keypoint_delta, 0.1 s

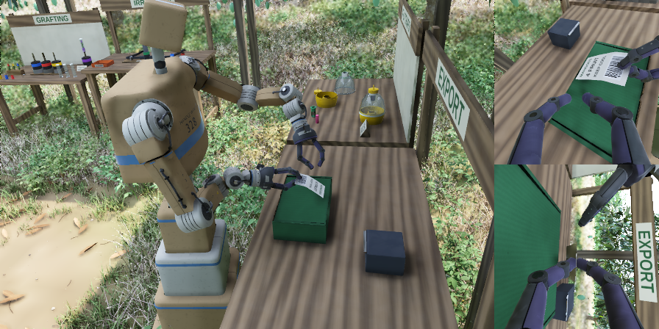R 112 758 1214, 96 22 19, 23 -97 -6, 0, tips 0 -7 146, 0 5 146. L 186 751 1295, 25 70 -67, -96 9 -26, 16, tips 0 17 146, 0 -16 147. Base. Camera 921, -5 49 87, 100 9 0

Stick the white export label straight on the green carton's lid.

R500500500501500500501500500t500507496i500489494 L500500500497500498506499501t500499500i500500500 B500500500
